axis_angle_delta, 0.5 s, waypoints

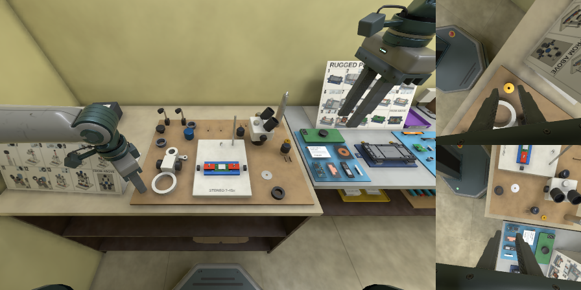R 467 -324 301, 0 0 -100, 100 0 0, 31. L 415 263 61, 0 0 -100, 71 71 0, 42. Base. Head 0 48. Camera 133 0 567, 67 0 -74, 0 -100 0

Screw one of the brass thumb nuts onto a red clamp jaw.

right position: 0.0 0.0 0.0
left position: 0.1 0.1 -3.2
base: 0.0 0.0 0.0
head: -0.1 0.0
